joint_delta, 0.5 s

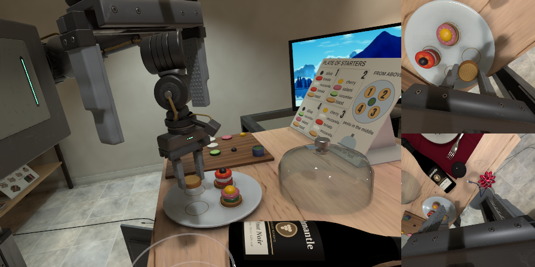R joints 137 31 -115 122 -69 34 -141, 431 -214 305, 0 0 -100, -64 -77 0, 110. L joints 101 8 -111 114 -68 3 141, 425 67 80, 0 1 -100, -81 -59 0, 44. Torso joints 803. Base. Camera 464 -451 349, 0 95 -30, 99 -5 -15

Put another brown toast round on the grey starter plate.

L495481500479503500499499 B500500500
